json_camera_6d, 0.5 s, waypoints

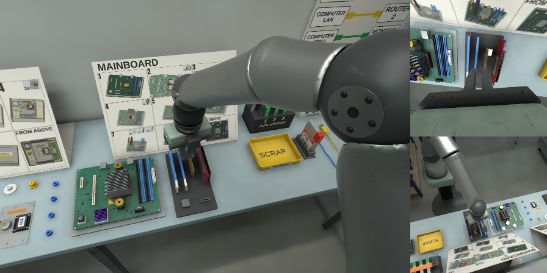R -54 50 683, -10 64 76, 90 -27 35, 12. Base. Camera 668, 6 -63 -78
{"arm": {"position": [-0.054, 0.050, 0.683], "rotation": [-0.430, -0.719, 0.546, 0.897, -0.274, 0.347], "gripper": 0.012}, "base": [0.000, 0.000, 0.000]}

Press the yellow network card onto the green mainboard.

{"arm": {"position": [-0.036, 0.038, 0.699], "rotation": [-0.239, -0.765, 0.599, 0.966, -0.121, 0.230], "gripper": 0.012}, "base": [0.000, 0.000, 0.000]}
